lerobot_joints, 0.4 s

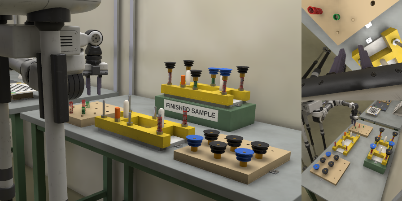R joints -99 100 77 117 75 97 94, 566 265 110, 0 0 -100, 92 -40 0, 32. Torso joints 617. Base. Camera -397 -976 407, 71 67 -21, 69 -72 2
{"j1.pos": -99.0, "j2.pos": 99.6, "j3.pos": 77.1, "j4.pos": 116.8, "j5.pos": 75.3, "j6.pos": 96.7, "j7.pos": 93.6, "grip.pos": 29, "t1.pos": 617.0, "forward.pos": 0.0, "left.pos": 0.0, "turn_left.pos": 0.0}

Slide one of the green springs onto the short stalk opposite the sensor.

{"j1.pos": -100.1, "j2.pos": 95.9, "j3.pos": 82.6, "j4.pos": 108.0, "j5.pos": 82.1, "j6.pos": 95.0, "j7.pos": 104.7, "grip.pos": 29, "t1.pos": 617.0, "forward.pos": 0.1, "left.pos": 0.0, "turn_left.pos": 0.0}
